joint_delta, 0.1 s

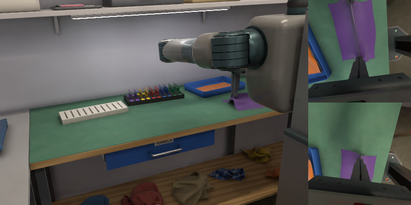R joints 78 62 -84 130 -98 90 -20, 457 -302 63, 0 0 -100, -100 4 0, 2. L joints 82 4 -89 106 82 -93 10, 464 -102 63, 0 0 -100, -100 4 0, 2. Torso joints 656. Base. Camera -659 789 534, 87 -35 -34, -39 -92 -4

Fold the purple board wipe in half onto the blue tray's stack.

R528499519500543527501501 L522498521503529482504502 B500500500
